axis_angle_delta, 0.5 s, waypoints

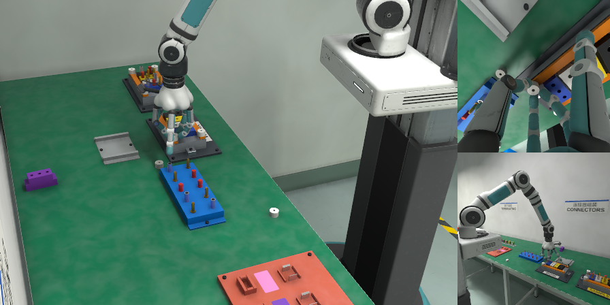R 561 -142 70, 0 0 -100, -100 -1 0, 20, tips 0 -19 147, 100 -32 140, 11 14 147, -11 15 147, -100 -32 140. Base. Camera 797 1233 884, -23 -81 -53, -97 26 3

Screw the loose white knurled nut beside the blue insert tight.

position: 0.0 0.0 0.0; rotation: 0.00 0.00 1.00 35.5; gripper: 2.8; thumb: 0.0 -0.3 -0.1; index: 0.4 -0.2 -0.3; middle: 0.2 0.3 0.0; ring: -0.2 0.3 0.0; little: -0.4 -0.1 -0.3
base: 0.0 0.0 0.0
